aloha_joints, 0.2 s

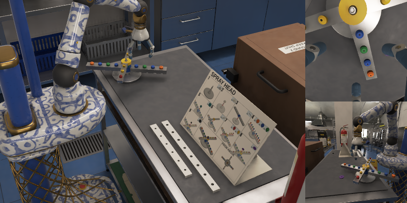R joints -44 30 -27 94 15 60 0, 497 198 169, -1 0 -100, 98 21 -1, 98, tips 0 -61 146, 48 27 147, -47 27 146. Torso joints 578. Base. Camera -191 -1420 1206, 34 72 -61, 91 -43 0
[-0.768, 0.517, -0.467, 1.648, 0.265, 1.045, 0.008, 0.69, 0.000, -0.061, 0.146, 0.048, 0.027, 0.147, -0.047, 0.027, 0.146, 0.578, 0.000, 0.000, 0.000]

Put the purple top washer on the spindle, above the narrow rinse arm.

[-0.727, 0.678, -0.453, 1.443, 0.320, 1.087, 0.038, 0.55, 0.000, -0.053, 0.146, 0.037, 0.021, 0.146, -0.036, 0.021, 0.144, 0.578, 0.000, 0.000, 0.000]
